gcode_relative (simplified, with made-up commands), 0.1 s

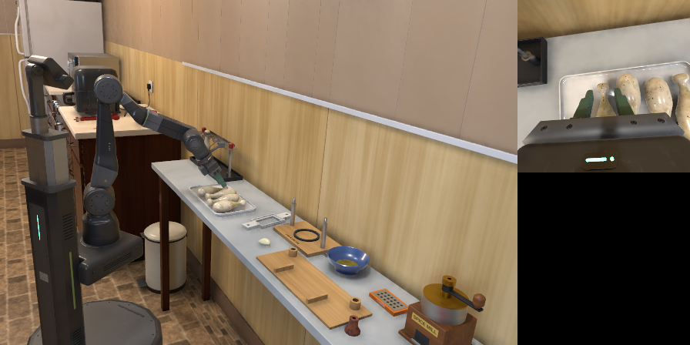R 388 -363 58, 45 -31 -83, -57 -82 0, 38. Base. Camera -1105 -1330 691, 84 45 -31, 48 -87 6

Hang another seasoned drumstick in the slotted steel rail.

G91 G1 X5.0 Y-2.2 Z-8.9 A0.0 B0.1 C0.3 S35.4
